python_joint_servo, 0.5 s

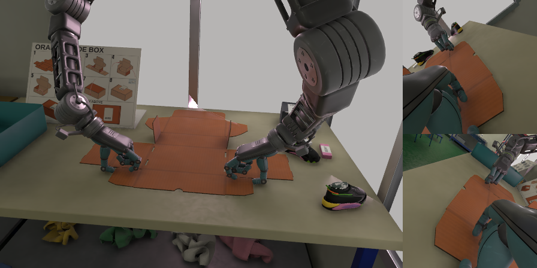R joints 5 46 -62 91 79 -69 -119, 142 -202 1, -11 7 -99, -82 56 13, 26, tips 17 18 108, 16 74 108, 6 44 74, -10 40 66. L joints -45 19 -68 75 -108 -46 106, -139 -10 0, 12 -7 -99, -81 57 -14, 27, tips 16 -17 107, 16 -74 107, 6 -44 74, -10 -40 66. Torso joints 577. Base. Camera -333 -773 495, 45 78 -43, 87 -49 4
right.servo_j([0.081, 0.799, -1.083, 1.588, 1.372, -1.201, -2.080])
right.gripper.move(0.026)
right.move_thumb(0.017, 0.018, 0.108)
right.move_index(0.016, 0.074, 0.108)
right.move_middle(0.006, 0.044, 0.074)
right.move_ring(-0.010, 0.040, 0.066)
left.servo_j([-0.784, 0.335, -1.182, 1.316, -1.891, -0.808, 1.855])
left.gripper.move(0.027)
left.move_thumb(0.016, -0.017, 0.107)
left.move_index(0.016, -0.074, 0.107)
left.move_middle(0.006, -0.044, 0.074)
left.move_ring(-0.010, -0.040, 0.066)
torso.move(0.577)
base.move(0.000, 0.000, 0.000)

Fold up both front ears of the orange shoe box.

right.servo_j([0.053, 0.886, -1.078, 1.786, 1.356, -1.209, -1.961])
right.gripper.move(0.022)
right.move_thumb(0.016, 0.021, 0.106)
left.servo_j([-0.856, 0.381, -1.151, 1.511, -1.832, -0.778, 1.697])
left.gripper.move(0.013)
left.move_thumb(0.018, -0.022, 0.106)
left.move_index(0.016, -0.075, 0.107)
